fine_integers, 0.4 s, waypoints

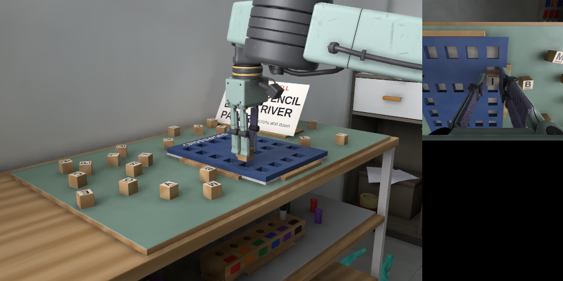R 778 167 77, 0 0 -100, -40 92 0, 25. Base. Camera -27 574 335, 89 -36 -27, -38 -93 -1
77790,16719,7727,6476,-30739,35,2489,0,0,0

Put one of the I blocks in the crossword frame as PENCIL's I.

77819,16718,7049,6546,-30744,-9,1606,1,0,-1
